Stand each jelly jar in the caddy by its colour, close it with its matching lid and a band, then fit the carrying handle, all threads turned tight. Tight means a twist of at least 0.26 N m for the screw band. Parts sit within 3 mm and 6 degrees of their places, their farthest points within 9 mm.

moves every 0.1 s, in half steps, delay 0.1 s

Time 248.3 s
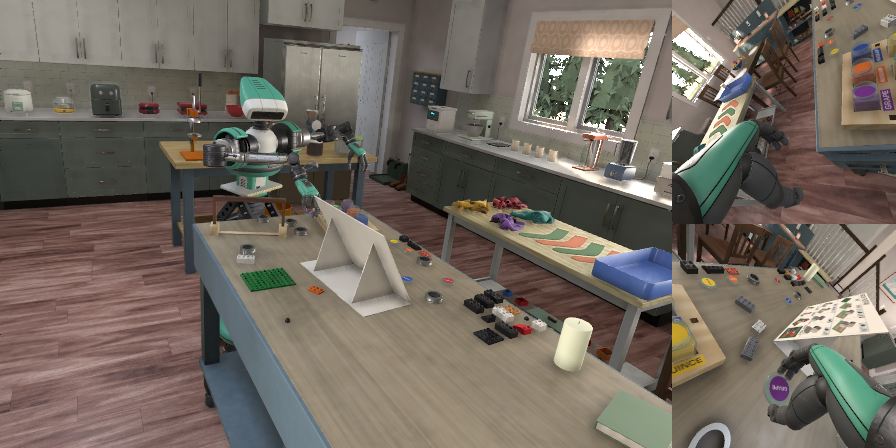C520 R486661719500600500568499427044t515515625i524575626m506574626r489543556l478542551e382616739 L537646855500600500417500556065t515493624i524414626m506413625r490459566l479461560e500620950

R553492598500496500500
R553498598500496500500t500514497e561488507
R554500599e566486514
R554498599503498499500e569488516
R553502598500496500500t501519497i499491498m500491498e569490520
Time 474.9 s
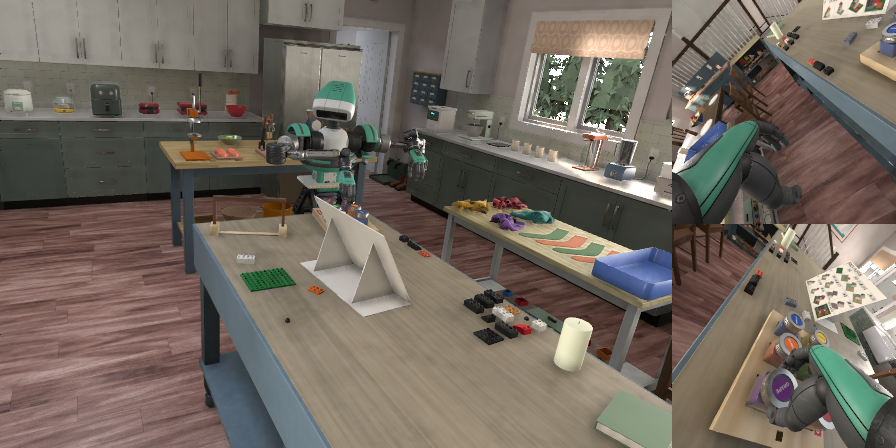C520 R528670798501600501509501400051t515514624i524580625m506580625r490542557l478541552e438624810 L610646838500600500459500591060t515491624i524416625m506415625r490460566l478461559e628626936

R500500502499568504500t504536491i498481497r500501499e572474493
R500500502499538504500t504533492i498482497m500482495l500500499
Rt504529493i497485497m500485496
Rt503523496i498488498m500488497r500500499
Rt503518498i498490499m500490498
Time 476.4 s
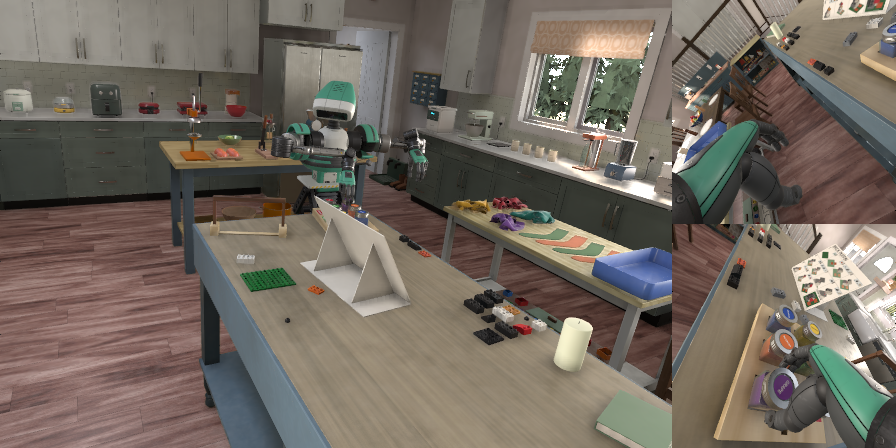C520 R528671798499600500511500401067t516506625i524589626m506589626r490542559l478540553e444616809 L610646838500600500459500591060t515491624i524416625m506415625r490460566l478461559e628626936

R498500500502390498500l500500502
R498500498502392498500i500498500m500498500r500499505l500500502
R498500498500396498500r500500502e438508526
R500498498500400498500r500500502l501500502 Le500498500
R500498498502404498500
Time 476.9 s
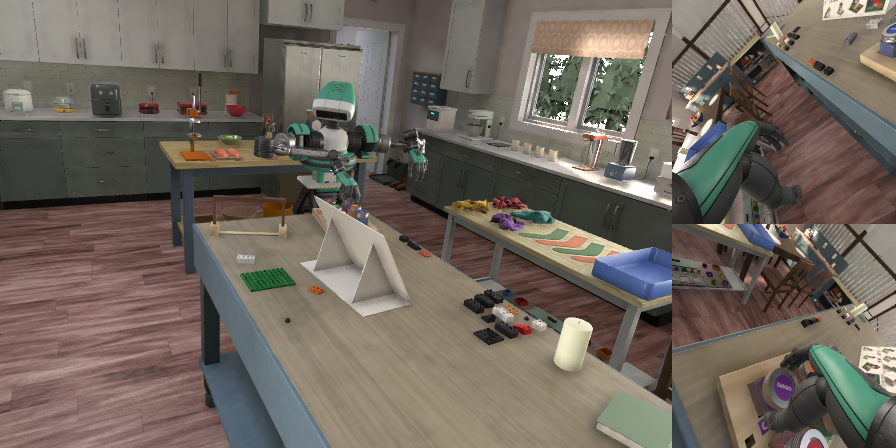C520 R528671798499600499586501450068t515505625i524588626m506589626r490540565l478539557e423619815 L610646838500600500459500591060t515491624i524416625m506415625r490460566l478461559e628626936

R501494496502404498500l500500502
R500502498502402500500
R500500498502400500500l500500501
R500500500502396500500
R502498500502402498500t499503500i500497500m500497500
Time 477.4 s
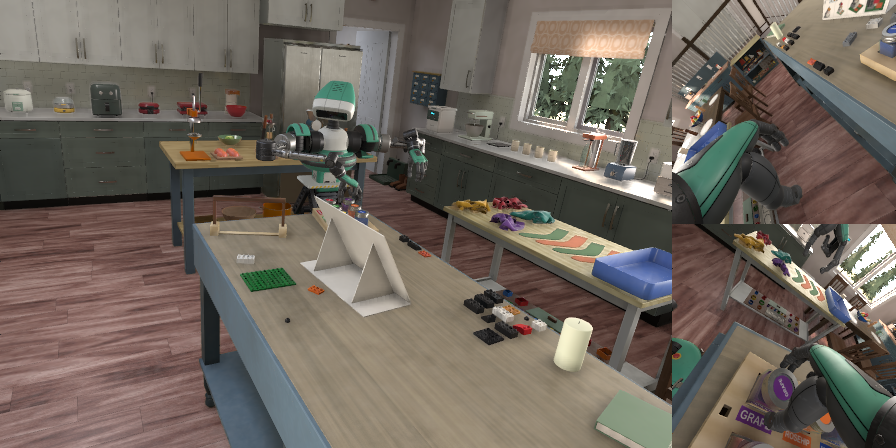C520 R528671798499600499594501533068t516505625i524588626m506589626r490540566l478539559e425622814 L610646838500600500459500591060t515491624i524416625m506415625r490460566l478461559e628626937

R502498500500420498500t500511500i500495500m500494499r500500499
R500500500500446498500t499500500i500499500m500498500r500499500e545502488
R498500502500474500500t500506500i500496500m500496499r500499500
Rt500497500i500501500m500501500r500500501
hold
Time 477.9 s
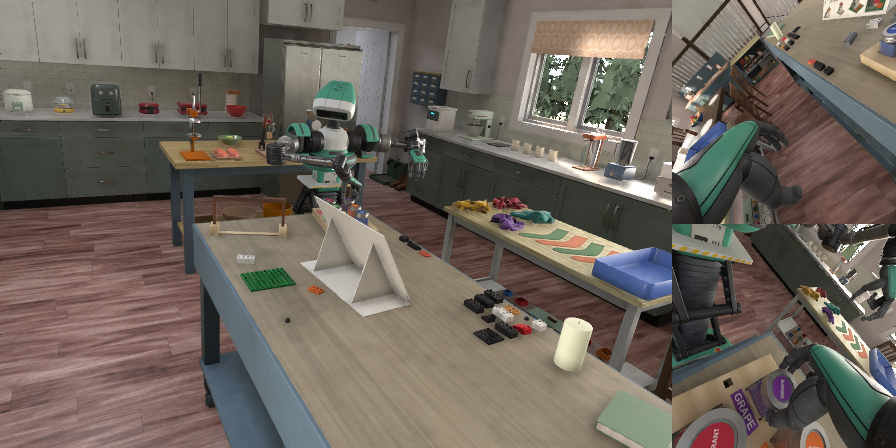C520 R528671798501600500566499575058t515510625i524584626m506584625r490540566l478539559e438625810 L610646838500600500459500591060t515491624i524416625m506415625r490460566l478461559e628625937

hold
R500498498t500503500i500495500m500495500
Ri500495500m500495500
R500498500500504500500m500495500
R498498500500510500500t500505500i500494500m500501500
R498500500498526500500t500499500i500497500m500499500
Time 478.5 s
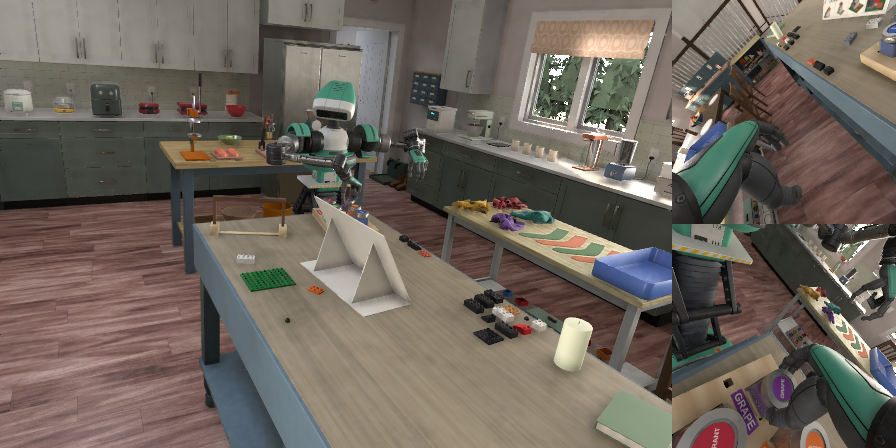C520 R528670798501600500567500574055t515511625i524581626m506581625r490540566l478539559e438625810 L610646838500600500459500591060t515491624i524416625m506415625r490460566l478461559e628625937

R498500500498546500500t502519497i499491499m500490498r500500498l501500499
R498500500500574500500t504538490i498481497m499480495r500500497l501500497
R498500498500594500500t506552480i497473493m499474491r500500497e433480524
R500500500500600500500t505549481r500500497
R500500500500600500500t505551479i497469492m500471490r500500497l500500498
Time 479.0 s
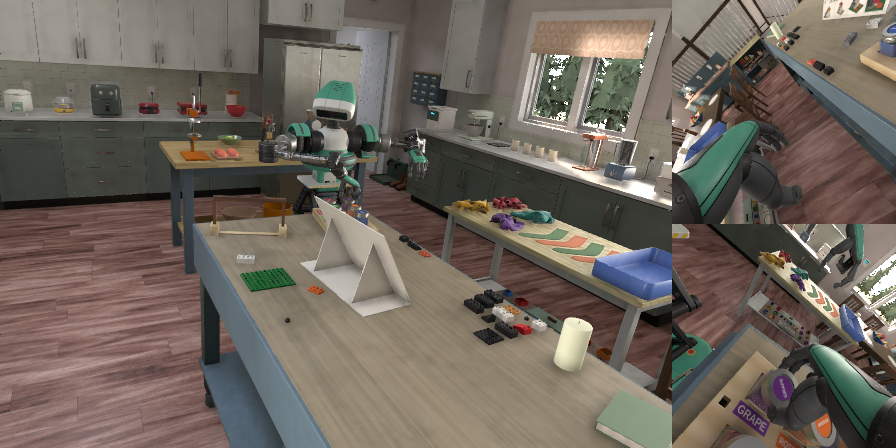C520 R528671798500600499597501525050t515515624i524580625m505580625r490540563l479539557e424621815 L610646838500600500459500591060t515491624i524416625m506415625r490460566l478461559e628625937

R500500502500598500500r500500497l501500498
R500500502500596500500r500500497l501501498
R500500500500584500500t506551479i496470492r500500497l500501498e504504497
R500500500498566500500t506549481i496471493m499472491l500500498
R500500500498554500500t506548482i496472493m499473491r500501497l500500498
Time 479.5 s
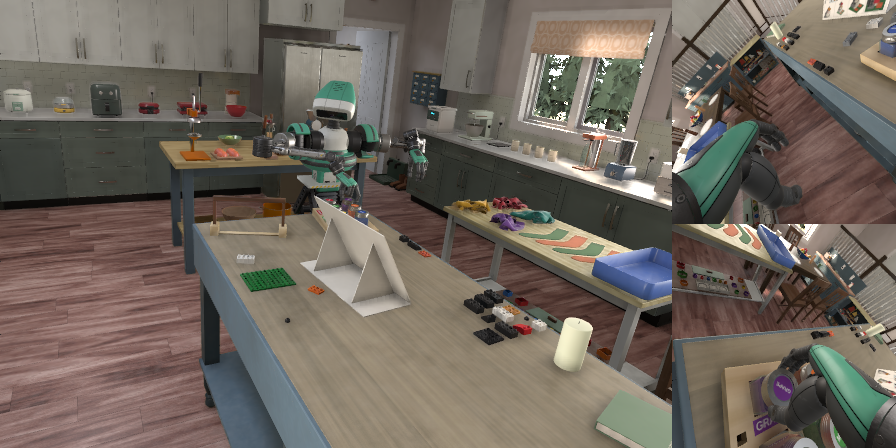C520 R528671798500600500589500454049t514515624i525579625m506580625r490540560l479540554e421619816 L610646838500600500459500591060t515491624i524416625m506415625r490460566l478461559e628625937

R500500500500548500500
R500500500500546500500t506546483i496473493m500474492l500501499
R498500500500546500500t505547482r499501499l500501499
R498500500500546500500t505548482i497472493m500474491e534492488
R498500500500546502500t505549481m500473491r500502499l500501499
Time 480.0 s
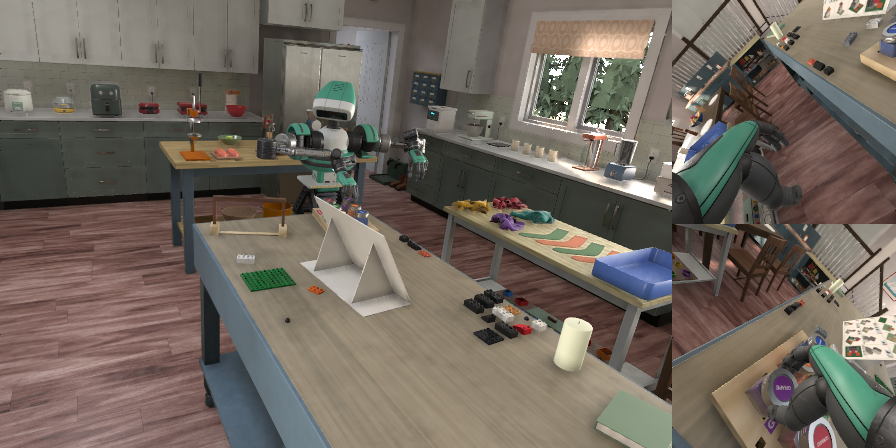C520 R528671798500600499561500420049t516515625i524579625m505580625r490541557l478541552e427620813 L610646838500600500459500591060t515491624i524416625m506415625r490460566l478461559e628626937

R500500500500546502500
R498500500500548500500t505547482m500474491
R498500500500548500500
R496502501500548502500t510545484i496474494e547486490
R496498501500492500500e488498502
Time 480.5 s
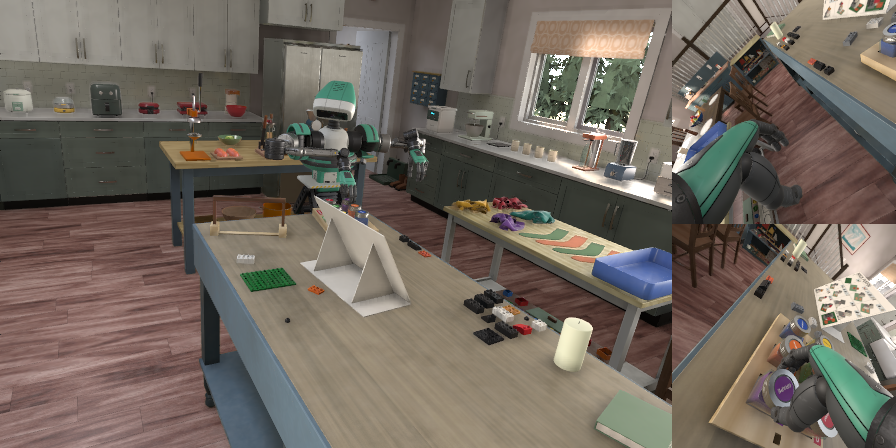C520 R529671798500600500525500403048t508515624i526578625m507580625r490543556l478542551e437619810 L611646838500600500459500591060t515491624i524416625m506415625r490460566l478461559e628626937

Rt517545484
R494498501
hold
hold
R498498502500508500500t512544485i494475493m499476492
